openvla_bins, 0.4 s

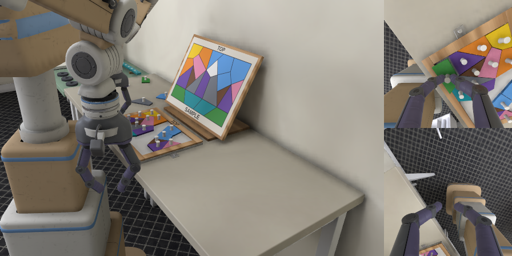R -150 105 610, -2 89 46, -100 2 -8, 23, tips 0 -20 146, 0 20 146. L -258 -51 1141, -2 89 45, 99 -3 10, 6, tips 0 11 146, 0 -12 147. Base. Camera 528, 2 -89 -45

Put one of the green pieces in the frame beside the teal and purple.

128 128 128 128 128 128 47 128 128 128 128 128 128 127 129 129 128 128 128 0 128 128 128 128 128 128 128 128 128
